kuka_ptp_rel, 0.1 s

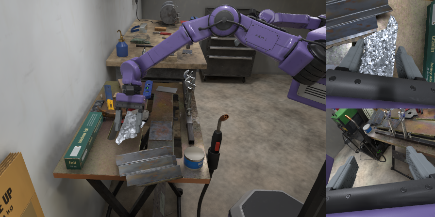R joints 92 60 93 118 131 53 -57, 425 -27 285, -8 92 -39, 97 -2 -25, 94. L joints 118 23 -29 64 1 -66 -58, 461 649 80, -30 40 -87, 79 61 0, 62. Torso joints 758. Camera -112 1037 567, 62 -60 -51, -69 -73 3

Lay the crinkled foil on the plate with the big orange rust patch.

R: PTP_REL {A1 -0.02, A2 0.04, A3 0.01, A4 0.01, A5 0.03, A6 0.03, A7 -0.06}
L: PTP_REL {A1 1.54, A2 -2.95, A3 0.39, A4 4.76, A5 -0.30, A6 1.92, A7 1.57}
L: GRIP(61.0)
